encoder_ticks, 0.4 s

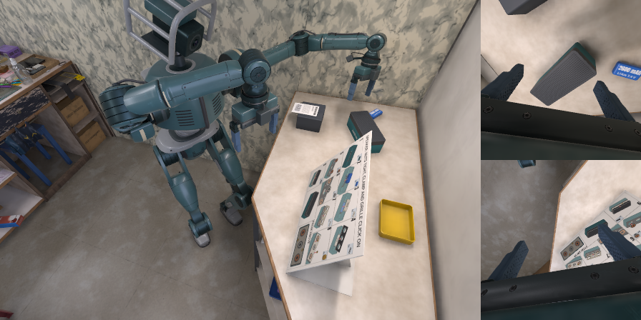R joints 129 6 -98 75 -52 97 -111, 416 27 336, 0 0 -100, 0 100 0, 110. L joints 61 95 -51 70 103 -99 -24, 333 634 170, 12 -21 -97, 5 98 -21, 110. Torso joints 328. Base. Camera 844 -285 830, -58 35 -74, 57 82 -6
3512,2120,938,2905,1455,3153,783,110,2739,3129,1469,2846,3221,927,1776,110,328,0,0,2048

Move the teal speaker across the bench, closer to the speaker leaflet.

3510,2121,937,2910,1454,3149,785,110,2738,3039,1472,2810,3144,923,1674,110,330,0,0,2048
